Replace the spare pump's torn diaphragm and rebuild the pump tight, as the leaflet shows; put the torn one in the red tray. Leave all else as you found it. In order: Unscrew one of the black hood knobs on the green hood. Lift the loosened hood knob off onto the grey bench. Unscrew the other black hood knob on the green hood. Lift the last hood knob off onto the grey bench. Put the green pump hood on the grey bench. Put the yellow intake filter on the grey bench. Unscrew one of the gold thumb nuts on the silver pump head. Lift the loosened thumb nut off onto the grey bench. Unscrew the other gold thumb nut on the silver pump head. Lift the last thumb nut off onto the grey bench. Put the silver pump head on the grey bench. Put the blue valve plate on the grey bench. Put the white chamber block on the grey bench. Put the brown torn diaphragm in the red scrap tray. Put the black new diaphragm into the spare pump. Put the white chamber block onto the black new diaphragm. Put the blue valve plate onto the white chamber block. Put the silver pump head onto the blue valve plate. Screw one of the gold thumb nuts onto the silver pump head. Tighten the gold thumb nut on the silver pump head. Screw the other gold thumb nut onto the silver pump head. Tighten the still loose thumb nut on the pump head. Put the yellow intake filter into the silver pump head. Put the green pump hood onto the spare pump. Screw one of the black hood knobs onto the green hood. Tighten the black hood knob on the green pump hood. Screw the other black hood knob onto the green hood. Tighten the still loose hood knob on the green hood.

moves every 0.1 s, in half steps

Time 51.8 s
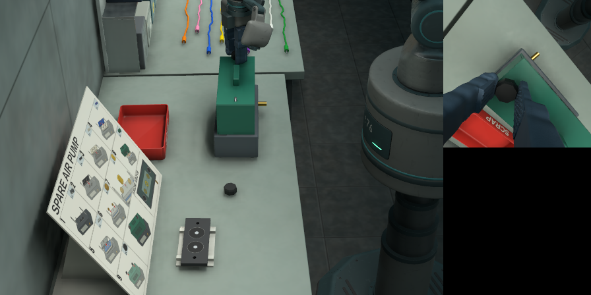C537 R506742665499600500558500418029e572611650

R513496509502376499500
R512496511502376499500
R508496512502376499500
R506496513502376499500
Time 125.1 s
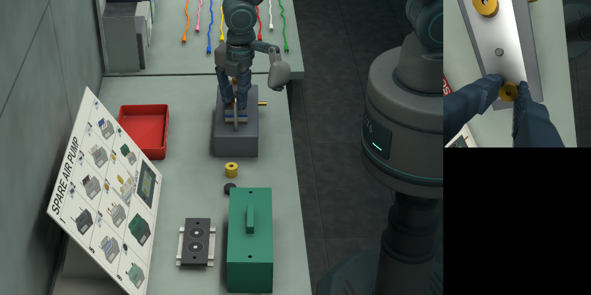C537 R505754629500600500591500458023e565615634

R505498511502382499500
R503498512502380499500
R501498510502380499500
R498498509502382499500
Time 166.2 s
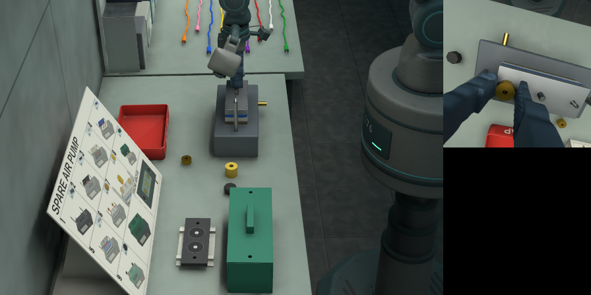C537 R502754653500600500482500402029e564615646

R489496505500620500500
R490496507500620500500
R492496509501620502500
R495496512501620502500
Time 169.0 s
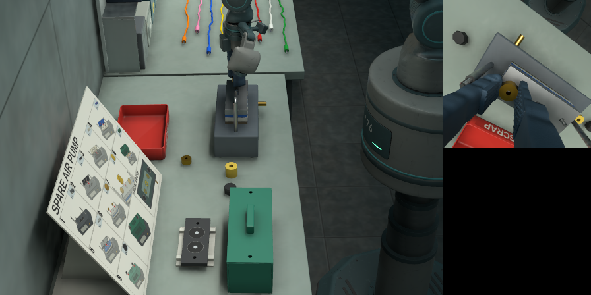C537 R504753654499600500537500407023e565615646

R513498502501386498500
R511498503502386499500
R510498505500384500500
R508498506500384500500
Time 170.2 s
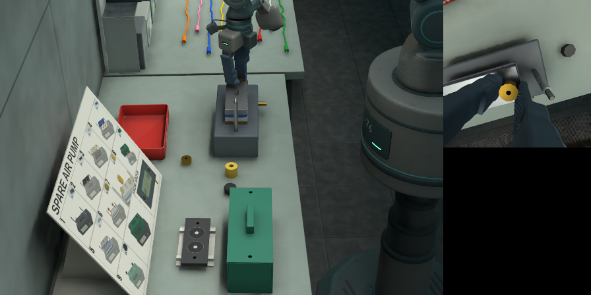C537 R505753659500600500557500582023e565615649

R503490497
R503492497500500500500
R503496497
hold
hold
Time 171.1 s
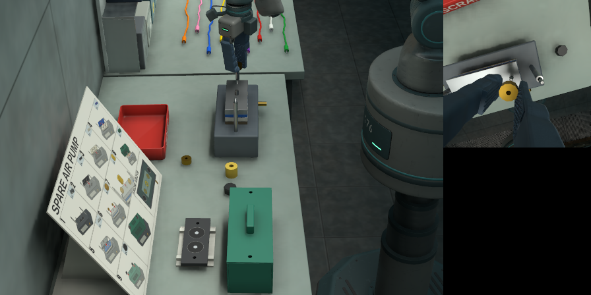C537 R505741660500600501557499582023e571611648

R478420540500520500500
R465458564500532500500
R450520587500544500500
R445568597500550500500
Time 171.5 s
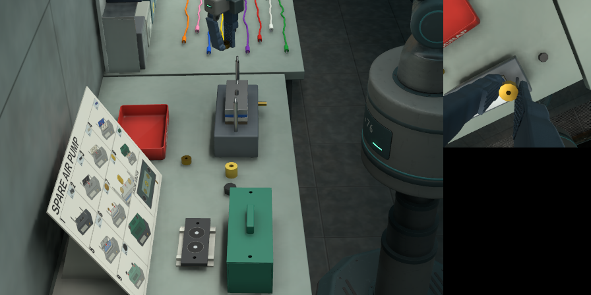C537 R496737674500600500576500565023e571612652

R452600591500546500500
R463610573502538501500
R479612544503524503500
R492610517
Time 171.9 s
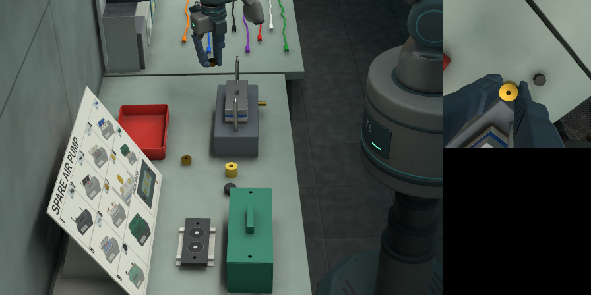C537 R489760687501600500589499546023e555626663

R499604504
R504596499
R504578499
R503560497
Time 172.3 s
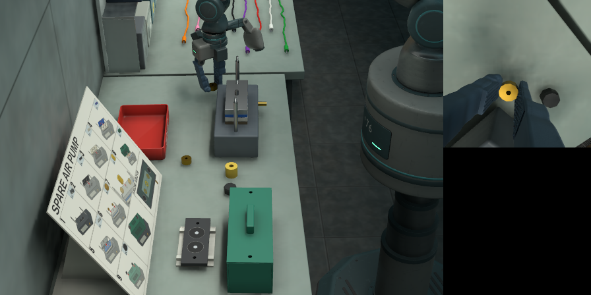C537 R489778687500600500589500546023e546638667

R501538498
R501522498500502500500
R502510499
R504504499500500500513
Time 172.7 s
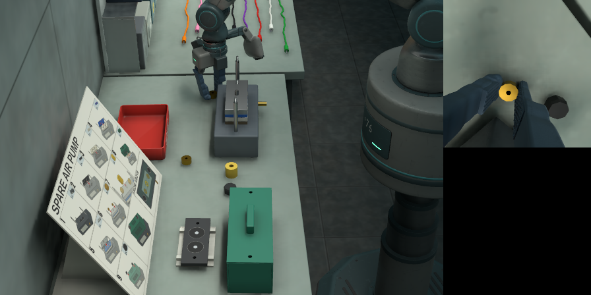C537 R489784687500600500589500546023e543642668

hold
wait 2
R502498499
hold
hold
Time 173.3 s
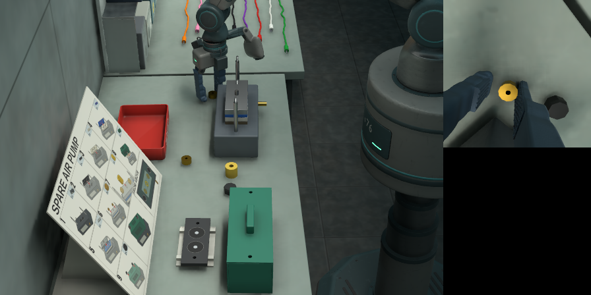C537 R489784687500600500589500546036e543642668

hold
R504474501
R507448502
R506414500
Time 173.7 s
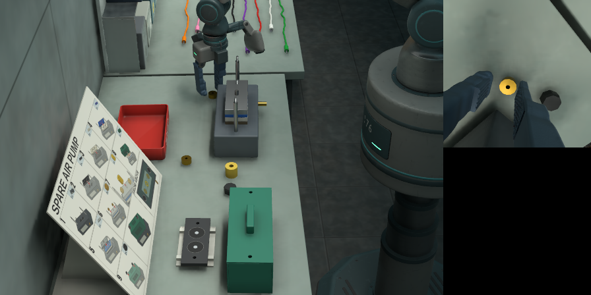C537 R490777688500600500589500546036e545639667

R506394498
R501380498
R504380493500502500532
R514382471501510498500
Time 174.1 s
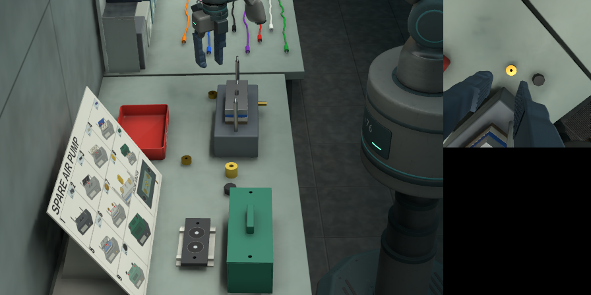C537 R490753687500600501589500545040e556626663

R527384444501518496500
R543396412501528496500
R554418391502536493500
R560466376502540491500
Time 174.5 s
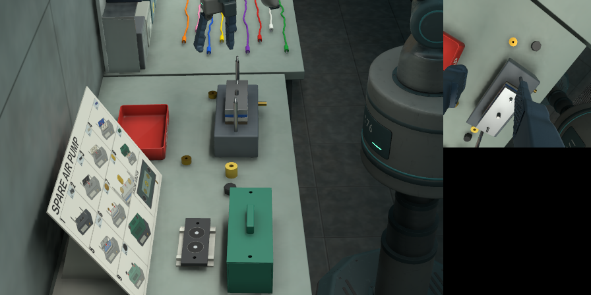C537 R499734668503600502597496525068e570612652

R560516376500542492500
R556554384500540492500
R549568398498534494500
R536558429499522496500
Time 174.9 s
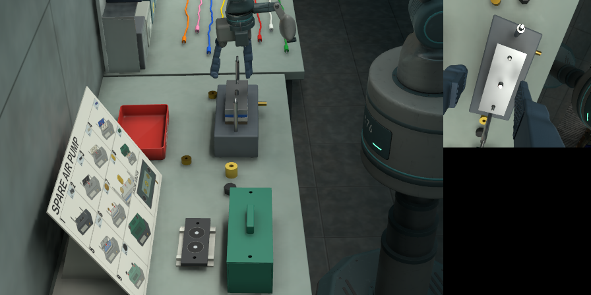C537 R510745646508600501600492498068e571611642

R522538462498512499500
R511518486
R505506496
hold
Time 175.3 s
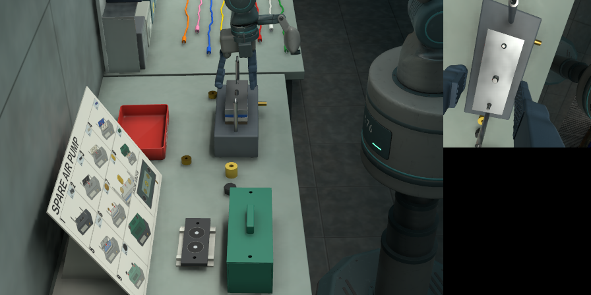C537 R511748643508600500600492495068e569612641

hold
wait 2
R500498500
hold
hold
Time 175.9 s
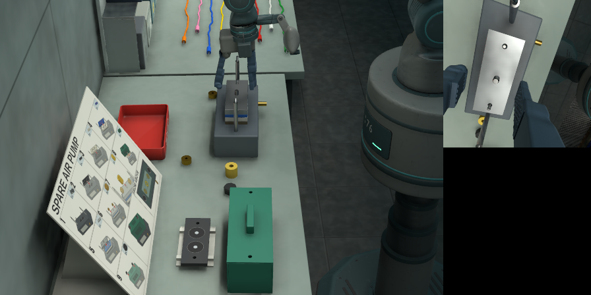C537 R511748643509600500600491496068e568612641

hold
R502518499
R502536499
R502542499
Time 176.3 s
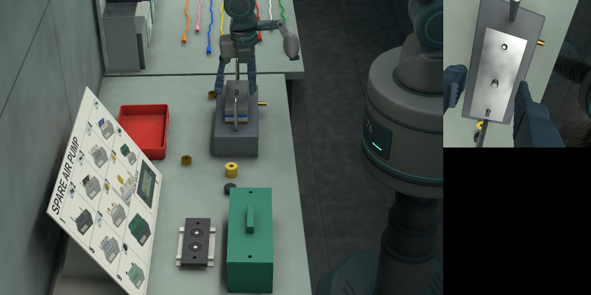C537 R511753643509600500600491496068e566614641

R499534498
R499520498
R498508499
hold
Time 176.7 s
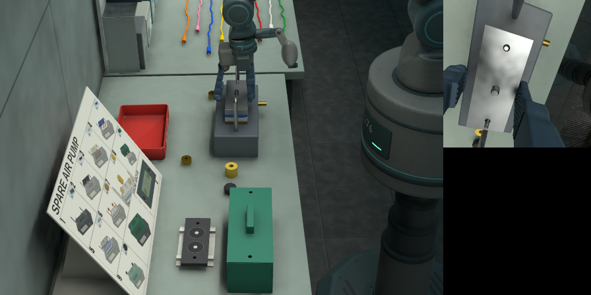C537 R510758643509600500600491496068e562617641

hold
R502498499500500500460
R502498499500500500460
R502498499500500500460
R502496499500500500460
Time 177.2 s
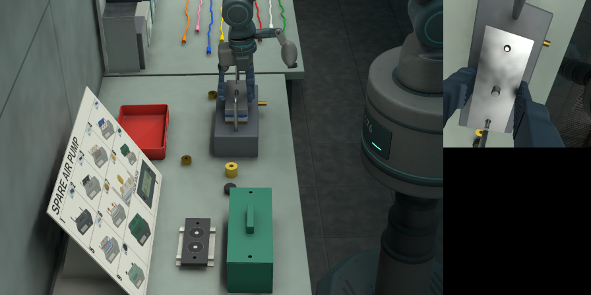C537 R510758643509600500600491496056e561617641

R502496499500500500490
R502496499500500500490
R502496499500500500490
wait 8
R504474499
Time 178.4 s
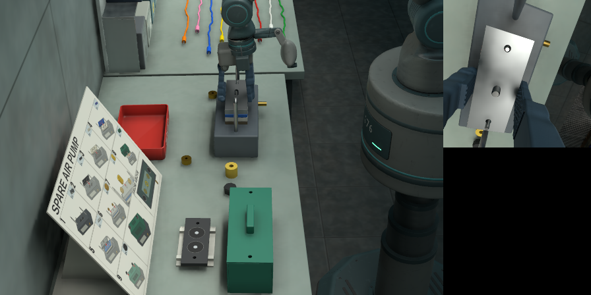C537 R510758643509600500599491496055e561617641

R504448499
R501416498
R500398494
R491402476
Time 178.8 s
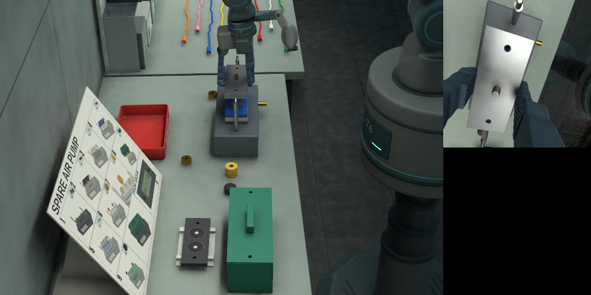C537 R510743643509600500600491496055e571611641

R482422453
R466454420
R457480396500498500500
R453498382
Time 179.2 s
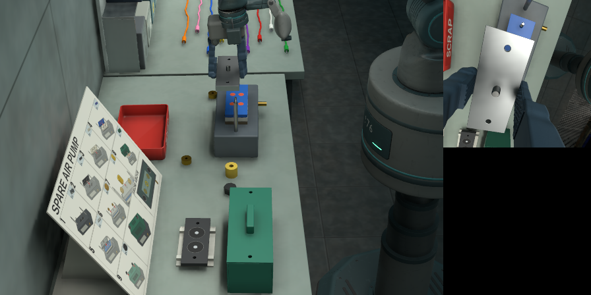C537 R503732628510600500599490496055e572610634

R453510380499498502500
R453538380499498502500
R453568380
R453594380498498501500
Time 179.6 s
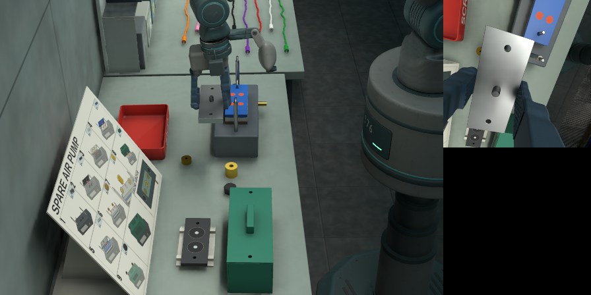C537 R493740603510600501599490497055e561619623

R455606388
R464610413497498503500
R477608442
R490600472
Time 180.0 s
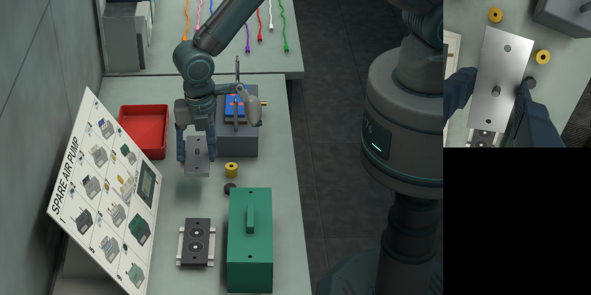C537 R486763584510599501599490499055e547636610

R498592492
R501576502
R501558504501500502500
R501536504
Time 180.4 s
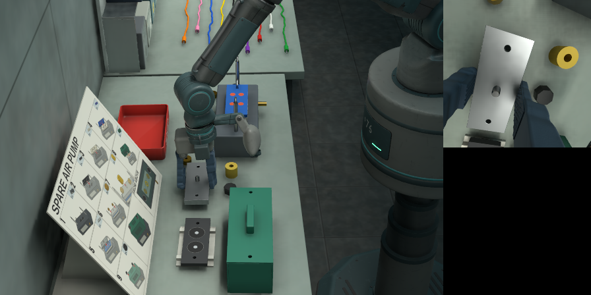C537 R485780583509600500600491499055e541646607

R501522502
R501510502
R502504501500500500512
R502500501
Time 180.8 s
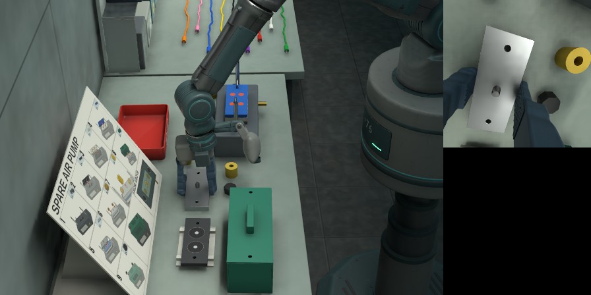C537 R485783583509600500600491499055e539648607

hold
hold
hold
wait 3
R501500504
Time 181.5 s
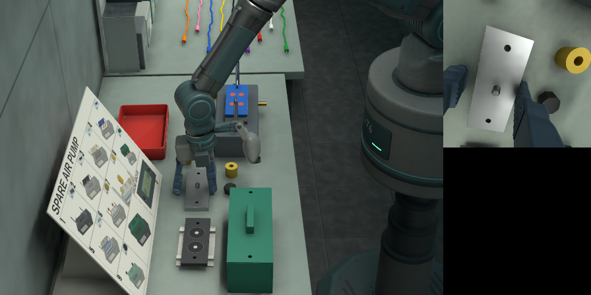C537 R485783583509600500600491499067e539648607

hold
hold
hold
R505476503
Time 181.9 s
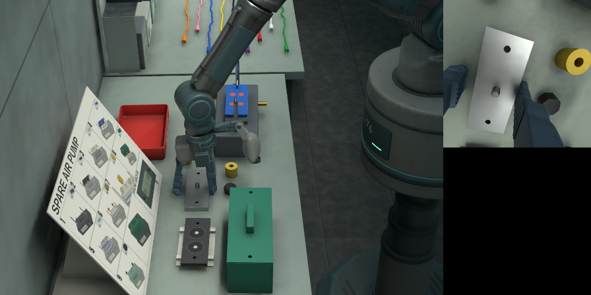C537 R485784583509600500600491499067e539649607

R507450502
R507416502
R505396503
R508384512
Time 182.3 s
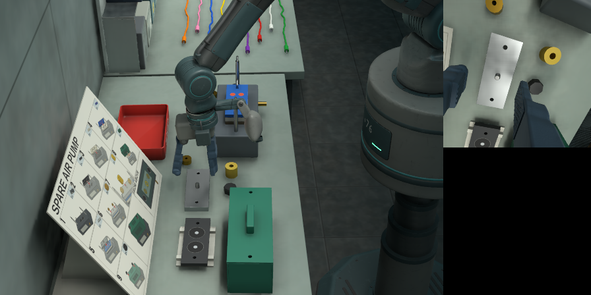C537 R486766584509600500600491499067e545639609

R513384530500500500500
R527384563
R542388594
R550402615500502500500
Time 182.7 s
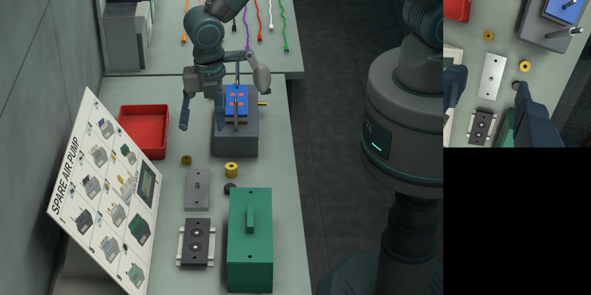C537 R492743598508600500600492499067e558622619

R554422620499504498500
R554454622
R552484622501502498500
R552516622
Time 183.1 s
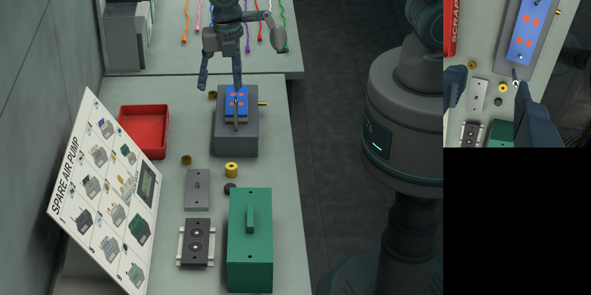C537 R502735624508600499600492497067e570611632

R551540618502502499500
R546560599
R534568575504502499500
R521556542
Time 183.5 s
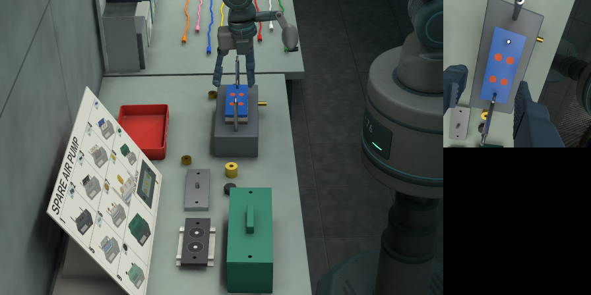C537 R510747642509600499599491495067e569611640

R511536516
R505514503
hold
R502498499
hold
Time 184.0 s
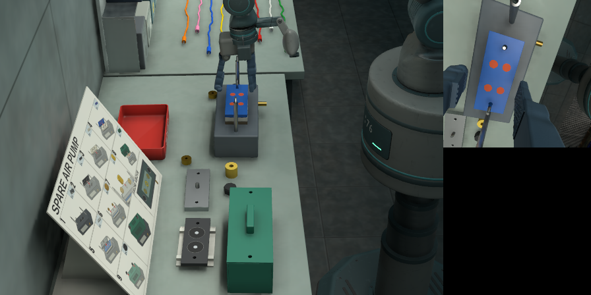C537 R511750643509600500599491495067e567613641

hold
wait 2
R503498497
hold
hold
